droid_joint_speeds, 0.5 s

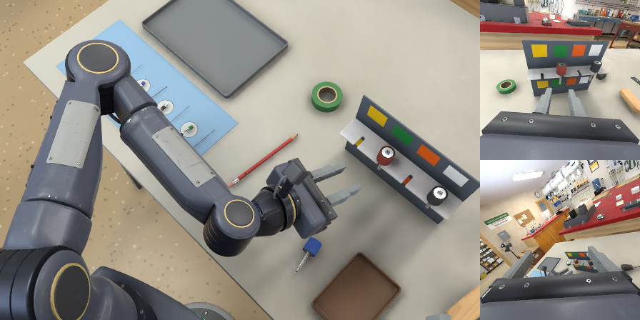R joints 35 -32 -2 143 81 65 81, 331 -195 1169, 81 59 -7, 51 -75 -42, 110. L joints 37 85 60 132 7 -77 90, 488 29 887, 87 -29 -39, -32 -95 0, 32. Torso joints 494. Camera 174 -66 1623, 28 31 -91, 67 -74 -4

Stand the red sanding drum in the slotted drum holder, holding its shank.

[0.00, 0.00, 0.00, 0.00, 0.00, 0.00, 0.00, 0.00, 0.01, -0.04, 0.04, 0.09, 0.05, -0.07, 0.00, 0.71, 0.000]
